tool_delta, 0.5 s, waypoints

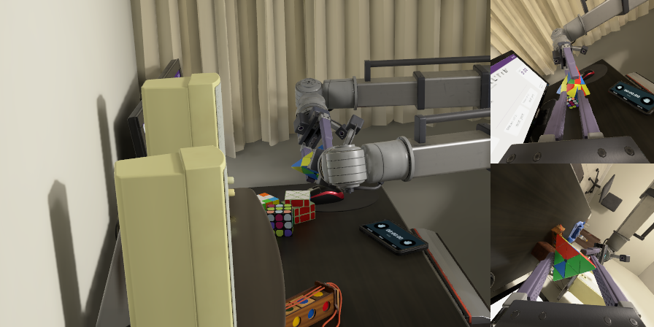R 121 527 1567, 0 36 -93, 44 -83 -32, 69. L 121 512 1509, -10 30 95, 92 38 -3, 20. Camera 726, -2 32 95, 100 5 0

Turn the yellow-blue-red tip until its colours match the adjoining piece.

R500501500500500500494 L503502501501500618498
